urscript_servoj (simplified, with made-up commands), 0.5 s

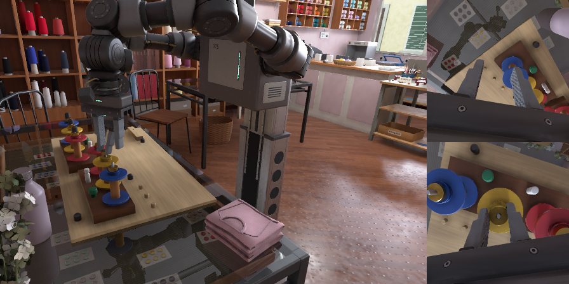R joints 98 7 -108 87 -63 -8 -33, 600 -21 175, 31 14 -94, 41 -91 0, 26. L joints 112 11 -124 63 -74 33 -6, 647 199 282, 0 0 -100, 55 -84 0, 42. Torso joints 756. Base. Camera 855 878 548, -57 -74 -36, -80 60 4
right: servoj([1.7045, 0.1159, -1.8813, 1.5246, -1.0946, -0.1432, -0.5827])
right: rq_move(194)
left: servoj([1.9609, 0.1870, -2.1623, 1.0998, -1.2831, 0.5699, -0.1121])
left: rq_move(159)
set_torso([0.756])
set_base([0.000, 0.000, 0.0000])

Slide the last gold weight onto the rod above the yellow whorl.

right: servoj([1.6815, 0.1159, -1.8914, 1.5154, -1.0782, -0.1613, -0.5943])
right: rq_move(255)
left: servoj([1.9605, 0.1856, -2.1632, 1.0974, -1.2832, 0.5712, -0.1133])
set_base([0.000, 0.000, -0.0001])
